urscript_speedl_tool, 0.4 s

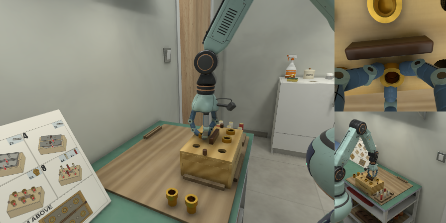R 118 282 609, -3 100 -1, -89 -3 -45, 23, tips 0 -17 145, 18 11 145, -18 11 145. Base. Camera 399, -2 30 95, 100 5 0

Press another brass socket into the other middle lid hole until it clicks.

speedl(in_tool([0.001, 0.000, 0.020, 0.00, 0.00, 0.00]), a=5)
rq_move(194)
set_thumb([0.000, 0.001, -0.004])
set_index([0.000, 0.000, 0.000])
set_middle([0.000, 0.003, 0.002])
set_base([0.000, 0.000, 0.000])
